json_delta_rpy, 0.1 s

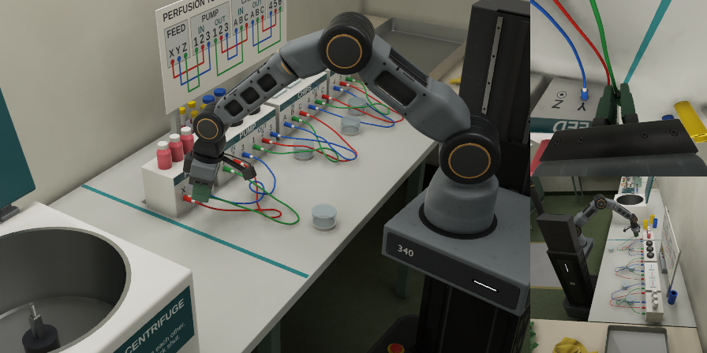R 310 -503 84, 11 -17 -98, 84 54 0, 10. Base. Camera 1169 426 903, -65 -55 -53, -64 77 -2

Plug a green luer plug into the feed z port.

{"arm": {"position": {"x": -20.5, "y": -0.7, "z": -2.7}, "rotation": {"roll": -0.1, "pitch": -0.1, "yaw": -7.4}, "grip": 0.00}}
